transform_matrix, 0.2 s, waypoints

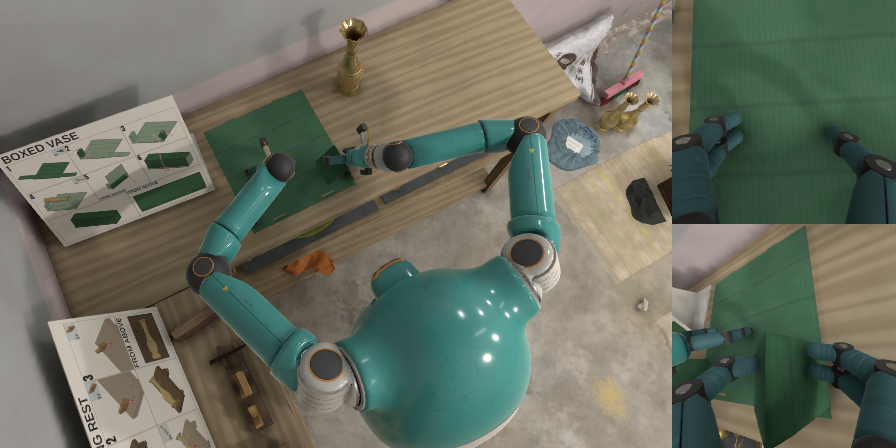R 544 -59 67, 58 38 -72, 0 -88 -47, 47, tips 0 -33 130, 12 30 130, -12 31 131. L 613 111 22, 43 0 -90, -10 -99 -5, 93, tips 0 56 145, 12 -54 147, -12 -54 146. Base. Camera 33 247 1325, 26 -16 -95, -47 -88 3
right matrix: 0.818 -0.003 0.576 0.544 -0.273 -0.883 0.383 -0.059 0.507 -0.470 -0.722 0.067; gripper: 0.047; thumb: 0.000 -0.033 0.130; index: 0.012 0.030 0.130; middle: -0.012 0.031 0.131
left matrix: 0.896 -0.098 0.434 0.613 -0.108 -0.994 -0.001 0.111 0.431 -0.046 -0.901 0.022; gripper: 0.093; thumb: 0.000 0.056 0.145; index: 0.012 -0.054 0.147; middle: -0.012 -0.054 0.146
base: 0.000 0.000 0.000

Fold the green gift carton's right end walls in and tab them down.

right matrix: 0.816 -0.002 0.579 0.546 -0.284 -0.872 0.398 -0.057 0.504 -0.489 -0.712 0.045; gripper: 0.039; thumb: 0.000 -0.028 0.130; index: 0.012 0.026 0.129; middle: -0.012 0.026 0.130
left matrix: 0.901 -0.096 0.423 0.611 -0.111 -0.994 0.011 0.112 0.419 -0.057 -0.906 0.008; gripper: 0.097; thumb: 0.000 0.060 0.145; index: 0.012 -0.053 0.146; middle: -0.012 -0.055 0.147
